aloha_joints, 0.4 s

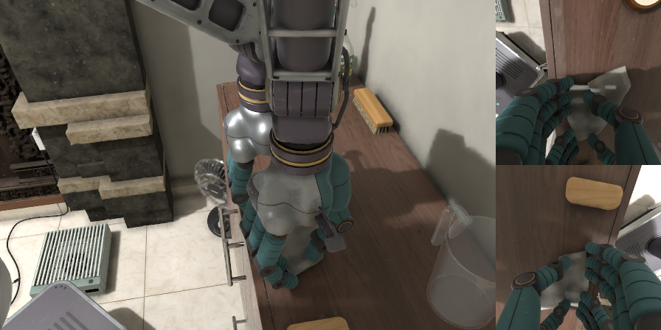R joints 54 40 19 117 -75 28 -117, 476 -518 34, 3 -1 -100, -82 58 -3, 30, tips 0 -31 232, 37 28 234, 0 28 234, -37 28 235. L joints -71 94 -48 72 57 49 151, 573 -404 32, 5 -5 -100, 70 -71 7, 22, tips 0 26 232, 37 -23 235, 0 -25 234, -37 -24 235. Torso joints 199. Camera 97 -714 631, 58 46 -67, 59 -81 -4
[-1.240, 1.646, -0.844, 1.251, 0.987, 0.857, 2.640, 0.11, 0.000, 0.026, 0.232, 0.037, -0.023, 0.235, 0.000, -0.025, 0.234, -0.037, -0.024, 0.235, 0.944, 0.707, 0.328, 2.039, -1.302, 0.482, -2.048, 0.15, 0.000, -0.031, 0.232, 0.037, 0.028, 0.234, 0.000, 0.028, 0.234, -0.037, 0.028, 0.235, 0.199]

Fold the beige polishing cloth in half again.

[-1.230, 1.666, -0.857, 1.204, 0.965, 0.903, 2.674, 0.11, 0.000, 0.026, 0.232, 0.037, -0.023, 0.235, 0.000, -0.024, 0.235, -0.037, -0.025, 0.235, 0.948, 0.711, 0.332, 2.034, -1.293, 0.488, -2.064, 0.15, 0.000, -0.031, 0.232, 0.037, 0.028, 0.235, 0.000, 0.028, 0.235, -0.037, 0.028, 0.235, 0.199]
